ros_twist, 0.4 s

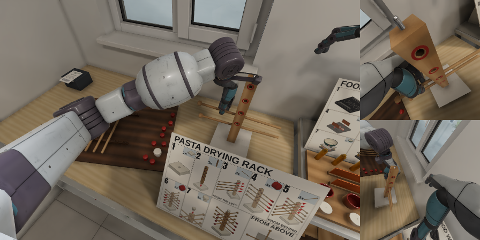R 706 -295 425, 1 0 -100, 78 63 1, 119, tips 21 -44 130, 30 160 131, 5 160 132. L 719 2 201, -20 4 -98, -97 15 21, 5, tips 21 -46 153, 34 -71 154, 9 -71 154. Base. Head 17 48. Camera 189 22 686, 64 19 -74, 29 -96 0

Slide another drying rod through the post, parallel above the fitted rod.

right_twist: {linear: {x: 0.000, y: 0.000, z: 0.000}, angular: {x: 0.00, y: 0.00, z: 0.00}}
right_gripper: {position: 0.119}
right_thumb: {thumb_x: 0.000, thumb_y: 0.000, thumb_z: 0.000}
right_index: {index_x: 0.000, index_y: 0.000, index_z: 0.000}
right_middle: {middle_x: 0.000, middle_y: 0.000, middle_z: 0.000}
left_twist: {linear: {x: -0.003, y: -0.017, z: 0.000}, angular: {x: 0.00, y: 0.00, z: 0.00}}
left_gripper: {position: 0.007}
left_thumb: {thumb_x: -0.003, thumb_y: 0.036, thumb_z: 0.008}
left_index: {index_x: 0.004, index_y: -0.020, index_z: 0.007}
left_middle: {middle_x: 0.001, middle_y: -0.020, middle_z: 0.008}
cmd_vel: {linear: {x: 0.000, y: 0.000}, angular: {z: 0.000}}
head: {pan: 0.00, tilt: 0.00}
